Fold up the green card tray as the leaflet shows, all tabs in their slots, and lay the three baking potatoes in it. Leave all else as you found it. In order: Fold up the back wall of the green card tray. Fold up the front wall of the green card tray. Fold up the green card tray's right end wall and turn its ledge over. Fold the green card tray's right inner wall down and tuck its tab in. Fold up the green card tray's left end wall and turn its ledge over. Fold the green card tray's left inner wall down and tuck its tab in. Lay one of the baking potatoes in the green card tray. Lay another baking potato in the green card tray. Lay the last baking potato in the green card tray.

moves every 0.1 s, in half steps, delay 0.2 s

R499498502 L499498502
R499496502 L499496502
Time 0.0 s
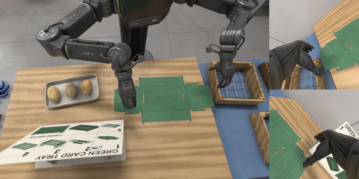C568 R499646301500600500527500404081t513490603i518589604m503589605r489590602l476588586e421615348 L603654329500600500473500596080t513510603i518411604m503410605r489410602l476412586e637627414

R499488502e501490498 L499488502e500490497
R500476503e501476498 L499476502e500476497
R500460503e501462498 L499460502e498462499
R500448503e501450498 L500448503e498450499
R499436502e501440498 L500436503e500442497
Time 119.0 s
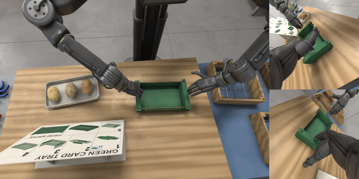C568 R498665313484599500599516502081t513489603i517589604m503589605r490590602l476588586e427589351 L584661318510599501599490508001t574427543i516416605m504410605r490410602l473413586e646593372

R502522504
R500520503m500501501
R500522503
R499522502m501503502
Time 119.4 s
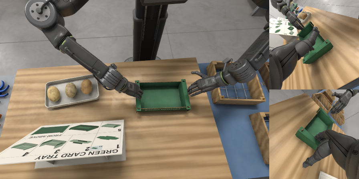C568 R498667313486599500599514502081t513489603i517589604m503588604r490590602l476588586e428590351 L584661318510599501599490508001t574427543i516416605m504410605r490410602l473413586e646593372

hold
R498518503501500506500m501504502
L500500500
Rm500505502
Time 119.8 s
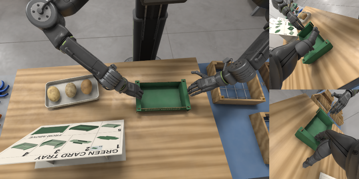C568 R499668313488599499599512501081t513489603i517589604m504587604r490590602l476588586e428591351 L584661318510599501599490508001t574427543i516416605m504410605r490410602l473413586e646593372

Rm500506502
Rm500507502
hold
R496516502t500506502i500495502m500501501r500495500l500497502 L506494499500498500500t508515514i497498499m500534492r500532497l502524506
R498506503t500512503i500493503m500499501r500493500l500495503 L520480497499494502500t505538535i497495498m501553464r501555473l507548494
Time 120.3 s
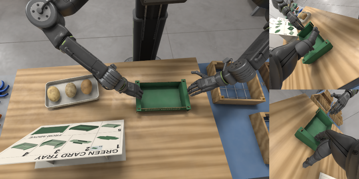C568 R499668313488599499599512501081t513489603i517589604m504587605r490590602l476588586e427591352 L584661318510599501599490508001t574427543i516416605m504410605r490410602l473413586e646593372

R496496502t500527504i500485504m500494501l500496502 L537468497499484504500t485557551m502546458r502550456l509552470
R495480504t501542499i500477502m500488501 L555464496497472508500t450563547l504530460
R489464504t502543494i500477500m500485500 L570464497496464512500t438550528m501503488e541476555
R473448510499500504500t502531492i500484498 L580468497496460512500t454530509m500500496r501501494l503498490e540476560
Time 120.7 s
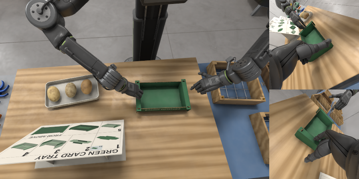C568 R498667313486599500599514501038t513523607i517568608m504579606r490583602l477581589e427590351 L590657317508600501598492518041t552491601i513411604m505464565r491467561l481469557e649591376

R451440516493498502500t499480499i500504497m500492499r500486500l499492502 L581472498496464512500t477513499r500500496l501499497
R422442524489498502500t498465502i500514498m499500500r500491500l500495502 L572478497498472509500t491505498r500499496l501500498
R397448528484496501500t498461502i500520499m500508500r500499500l500502499 L557484497498480506500t494501499
R378456534480496500500t500475500i500517500m500512500r500509500l500509496 L534490498
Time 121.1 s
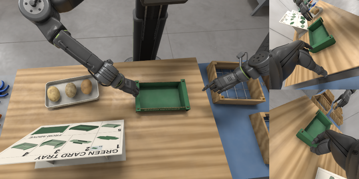C568 R490657315485599495599515501043t513515605i517569605m503572605r490574602l477574592e421585357 L602653316501600500593499536061t516510603i513411604m505463562r492467556l482467551e655588385

R368464536478496499500 Lt497500500
R363470540477496500500t500494500
R361476539477494500500
R367484538477494500500
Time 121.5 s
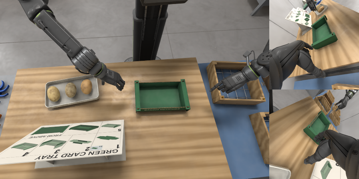C568 R469652320486598483599515502074t513496605i517583605m504582605r490583602l477580590e410579376 L605652316500600500592500539061t513511603i513411604m505463562r492466555l482467550e657587387

R374492536479494502500
R386500532480496500500
R398508529482496501500e494484575 Le498500496
R416516525483498500500
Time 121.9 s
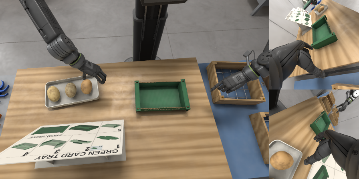C568 R451650325487595472599515503074t512496605i517583605m504583605r490583602l477580590e406574394 L605652316500600500592500539061t512511603i513411604m505463562r492466555l482467550e657587387

R436522519484498501500
R458526513489498502500
R476524509
R489516504
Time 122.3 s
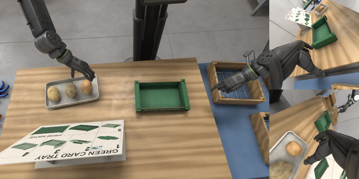C568 R439653328487592464599515503074t512496605i517583605m504583605r490583602l477580590e405572402 L605652316500600500592500539061t512511603i513411604m505463562r492466555l482467550e657587387

R495508504497500500500
hold
R500500503
R500500503500500500500
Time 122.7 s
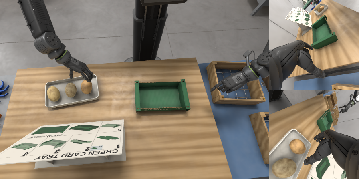C568 R438655328487592462599516503074t512496605i517583605m504583605r490583602l477580590e405573402 L605652316500600500592500539061t512511603i513411604m505463562r492466555l482467550e657587387

hold
hold
R502498501
hold
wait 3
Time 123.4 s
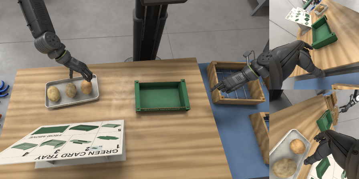C568 R438655328487592462599515503074t512496605i517583605m504583605r490583602l477580590e405573402 L605652316500600500592500539061t512511603i513411604m505463562r492466555l482467550e657587387

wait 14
R502502501
R501522498
R501546496
R499568494
R499580494
R498580496500502500500
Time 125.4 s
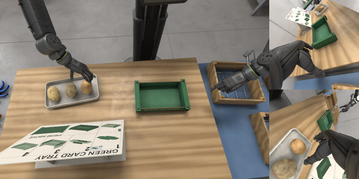C568 R438660327487592462599515503074t512496605i517583605m504583605r490583602l477580590e406574398 L605652316500600500592500539061t512511603i513411604m505463562r492466555l482467550e657587387

R498574499
R500562500
R502548501
R500530503
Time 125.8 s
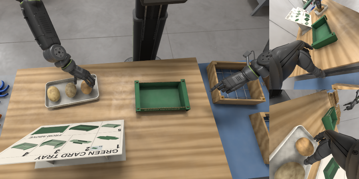C568 R438672326487592463599515503074t512496605i517583605m504583605r490583602l477580590e406577390 L605652316500600500592500539061t512511603i513411604m505463562r492466555l482467550e657587387

hold
hold
hold
hold
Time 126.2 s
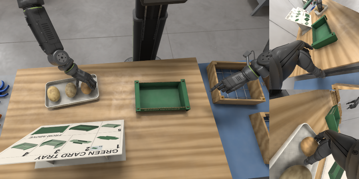C568 R438678326487592463599515503074t512496605i517583605m504583605r490583602l477580590e407579388 L605652316500600500592500539061t512511603i513411604m505463562r492466555l482467550e657587387

hold
hold
R502498501
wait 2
R502498501t500501500i500498500m500497500r500498500l499497501
Rt500507500i500493500m500492500r500493500l499492502
R502498501t500511500i500489500m500488500r500489500l500487502
Rt500510500i500489500m500488500r500489500l500490500
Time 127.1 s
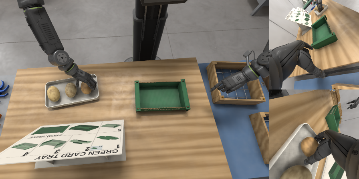C568 R438678326487592463599515503072t512497605i517582605m504581605r490582602l477577591e407579388 L605652316500600500592500539061t512511603i513411604m505463562r492466555l482467550e657587387

Rt500510500i500489500m500488500r500489500
Rt500501500i501500500m500501500r500496500l499503499
Rt500509500i500498500m500501500
Rt500517499i500495500m500499499l500504500
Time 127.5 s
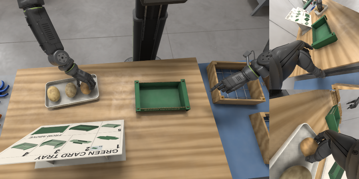C568 R438678326487592463599515503054t513504605i517571606m503570606r490568602l477565592e407579388 L605652316500600500592500539061t512511603i513411604m505463562r492466555l482467550e657587387

Rt501519499i500492500m500496499
Rt501518498i500490499m500493499r500499500
Ri500489499r500498500l500498500
R502498501
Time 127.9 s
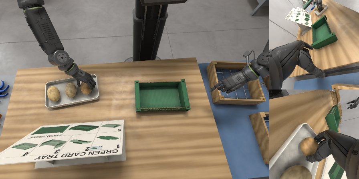C568 R438677326487592463599515503053t512507605i518573605m503572605r490569602l477570592e407579388 L605652316500600500592500539061t512511603i513411604m505463562r492466555l482467550e657587387

R502496501t502518498m500493499r500498500
R500490503
R500482503
R500468503
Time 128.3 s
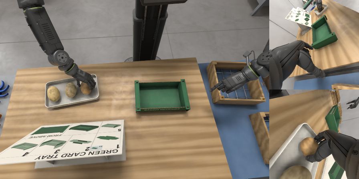C568 R438677326487592463599515503053t514507605i518573605m503571605r490567602l477568592e407579388 L605652316500600500592500539061t512511603i513411604m505463562r492466555l482467550e657587387

R500452503
R500434503
R502418501
R502412501t499518498
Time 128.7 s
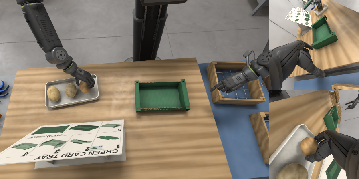C568 R438671326487592463599515503053t514507605i518573605m503571605r490567602l477568592e406576392 L605652316500600500592500539061t512511603i513411604m505463562r492466555l482467550e657587387

R502416501
R500438503
R499464502r500498499
R499484502
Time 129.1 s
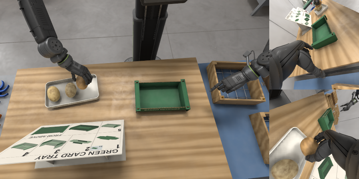C568 R438658326487592462599515503053t513507605i518573605m503571605r490567602l477568592e405573399 L605652316500600500592500539061t512511603i513411604m505463562r492466555l482467550e657587387

hold
hold
hold
R517486500498498499500
R536474499500496497500
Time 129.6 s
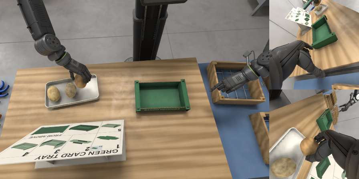C568 R438656326487592463599515503053t513507605i518573605m503571605r489566602l477568592e405573400 L605652316500600500592500539061t512511603i513411604m505463562r492466555l482467550e657587387

R565466496
R590466497501494496500
R614470495501494496500
R629472494499494494500
